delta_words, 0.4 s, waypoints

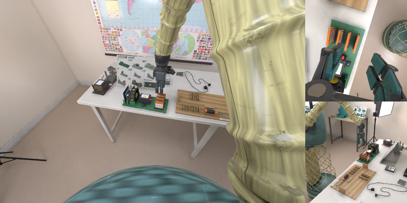R 52 499 614, 0 100 0, -23 0 -97, 60. Camera 733, 0 72 70, 100 0 0

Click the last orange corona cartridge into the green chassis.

done
